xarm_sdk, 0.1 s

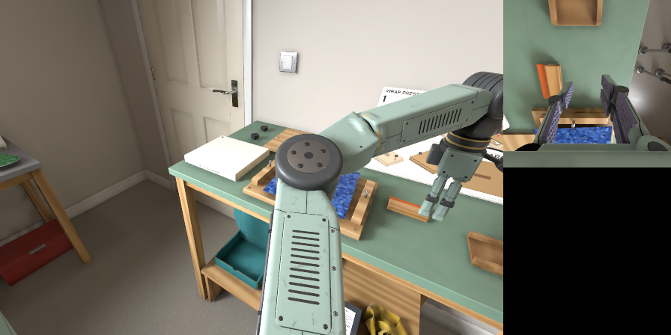R 803 -64 107, 0 0 -100, -100 -1 0, 48. Base. Head 34 31. Camera 230 50 454, 71 48 -52, 56 -83 0
arm.set_servo_cartesian([803.2, -63.5, 106.7, -180.0, 0.0, -89.7])
arm.set_gripper_position(338)
base.move(0.0, 0.0, 0.0)
head.move(34.1, 31.3)

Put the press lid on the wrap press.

arm.set_servo_cartesian([803.4, -63.1, 106.5, -180.0, -0.1, -89.7])
base.move(12.9, 16.2, 0.0)
